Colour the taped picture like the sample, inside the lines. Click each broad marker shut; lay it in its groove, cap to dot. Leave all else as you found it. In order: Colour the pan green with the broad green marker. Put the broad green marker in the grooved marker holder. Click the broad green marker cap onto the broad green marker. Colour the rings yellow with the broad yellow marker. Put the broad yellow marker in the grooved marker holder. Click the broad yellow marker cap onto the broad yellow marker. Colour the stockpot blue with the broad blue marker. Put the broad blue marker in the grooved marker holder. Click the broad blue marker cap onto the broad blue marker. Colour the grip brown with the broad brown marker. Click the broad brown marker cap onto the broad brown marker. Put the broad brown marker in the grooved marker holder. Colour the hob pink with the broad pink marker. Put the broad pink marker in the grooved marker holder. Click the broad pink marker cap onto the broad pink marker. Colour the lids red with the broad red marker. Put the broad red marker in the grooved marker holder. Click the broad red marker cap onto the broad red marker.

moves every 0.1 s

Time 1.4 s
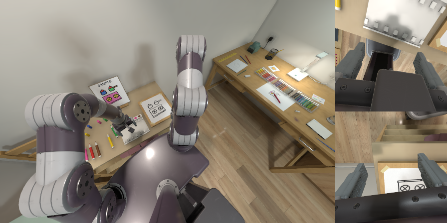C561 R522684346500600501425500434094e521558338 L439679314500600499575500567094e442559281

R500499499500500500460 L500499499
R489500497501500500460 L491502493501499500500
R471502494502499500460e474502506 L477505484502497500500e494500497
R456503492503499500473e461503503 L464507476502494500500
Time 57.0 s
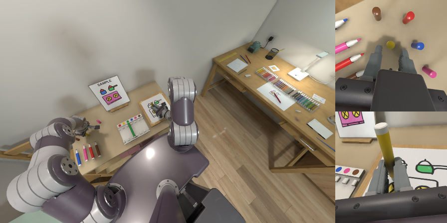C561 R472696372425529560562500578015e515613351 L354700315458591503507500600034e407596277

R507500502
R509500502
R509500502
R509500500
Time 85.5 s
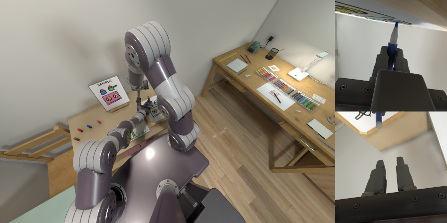C561 R460648379491583555401500483023e491543318 L466699382530528591405500532015e448629285

L489501491
L491501492
L496501491
L501501489
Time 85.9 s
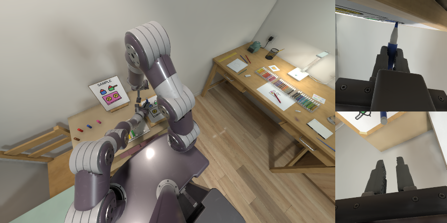C561 R460648379491583555401500483023e491543318 L462699379530528591405500531015e446627284

L505501491
L507501494
L509501499
L511501503
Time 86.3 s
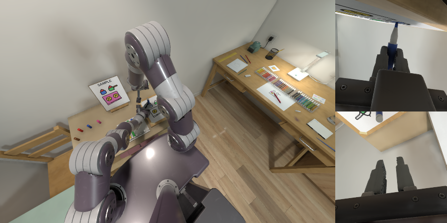C561 R460648379491583555401500483023e491543318 L465699378530529591405499532015e447627284

L512500506
L511500507
L506500507
L500500506
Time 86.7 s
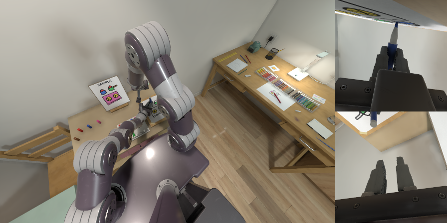C561 R460648379491583555401500483023e491543318 L469699381530529591405500532015e449628285

L495500506
L493500507
L494500504
L495500501
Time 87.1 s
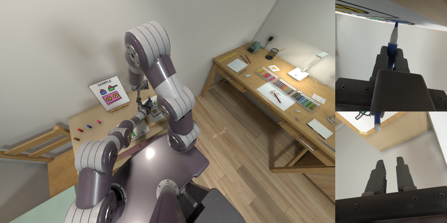C561 R460648379491583555401500483023e491543318 L467699384531529591405500532015e448629286

L494500497
L492500493
L491500491
L490501491
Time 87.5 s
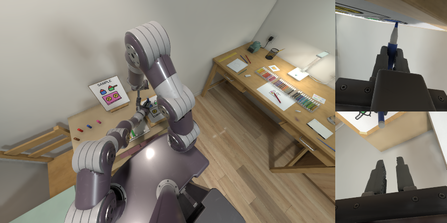C561 R460648379491583555401500483023e491543318 L463699382530528591405500532015e447628286

L490501492
L490501493
hold
hold
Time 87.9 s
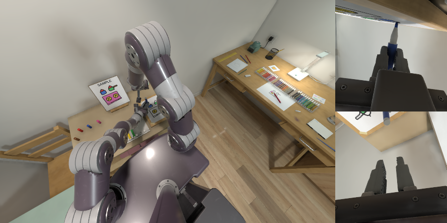C561 R460648379491583555401500483023e491543318 L461699380530528591405500532015e445628285

L502501497
L505501496
L506501492
L505501489
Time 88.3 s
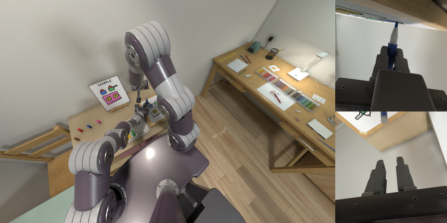C561 R460648379491583555401500483023e491543318 L462699378530528591405499531015e446627284

L505501490
L506501493
L508501497
L510501501
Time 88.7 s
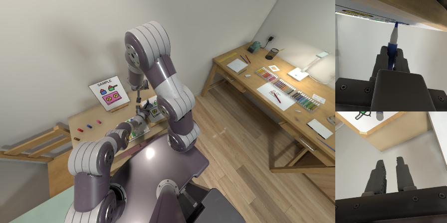C561 R460648379491583555401500483023e491543318 L465699377530528591405499532015e447626284

L510501504
L510500505
L508500505
L506500504
